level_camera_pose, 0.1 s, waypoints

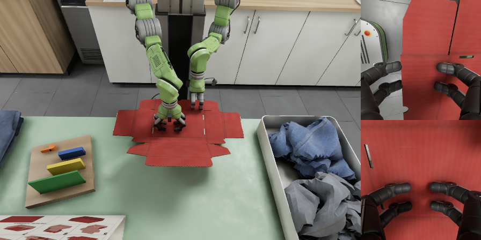R -25 790 588, 0 100 -2, 100 0 2, 28, tips 18 -22 130, 18 22 130, -18 23 130, -18 -23 130. L 94 798 730, 1 97 -25, 2 -25 -97, 53, tips 18 32 130, 18 -37 131, -18 -38 132, -18 30 130. Base. Camera 1590, 2 78 62, 100 -3 0
R494698397500600498600500502028t500500500i500500500m500500500r500500500 L524699433501597475502475403053t500500500i500500500m500500500r500500500 B500500500

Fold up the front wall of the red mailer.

R493703399500600500600500502048t500492505i500512506m500509505r500492505 L523688426501598479502479402039t500501501i500508498m500508499r500503502
